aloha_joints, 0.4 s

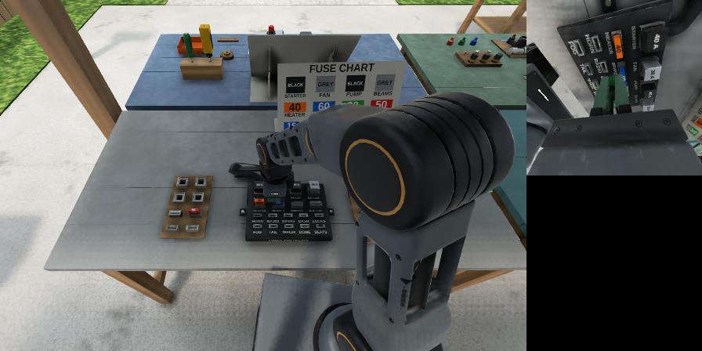R joints -32 17 123 1 40 -66, 375 200 115, 0 1 -100, 99 13 0, 8. Torso joints 534. Base. Head 8 54. Camera 13 177 703, 58 8 -81, 14 -99 0
[-0.562, 0.299, 2.140, 0.012, 0.697, -1.148, 0.08, 0.534, 0.000, 0.000, 0.000, 0.139, 0.939]

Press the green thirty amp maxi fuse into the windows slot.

[-0.374, 0.328, 2.189, 0.003, 0.621, -1.329, 0.00, 0.534, 0.000, 0.000, 0.000, 0.137, 0.939]
